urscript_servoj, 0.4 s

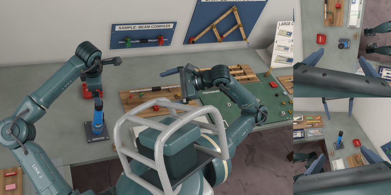R joints 71 79 -16 133 -64 81 -12, 327 -214 380, 53 57 -63, 85 -39 36, 110. L joints 108 16 -69 84 -78 100 -40, 453 -7 349, 13 -25 -96, -90 37 -22, 110. Torso joints 317. Base. Camera -164 316 1112, 49 -45 -74, -52 -84 17
servoj([1.2366, 1.3795, -0.2849, 2.3274, -1.1193, 1.4070, -0.2067]) # right
rq_move(0) # right
servoj([1.8801, 0.2802, -1.2103, 1.4632, -1.3562, 1.7526, -0.7001]) # left
rq_move(0) # left
set_torso([0.317])
set_base([0.000, 0.000, 0.0000])

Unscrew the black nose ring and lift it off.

servoj([1.2399, 1.3758, -0.2859, 2.3264, -1.1202, 1.4100, -0.2050]) # right
servoj([1.9377, 0.2128, -1.3113, 1.4281, -1.3885, 1.7708, -0.7932]) # left
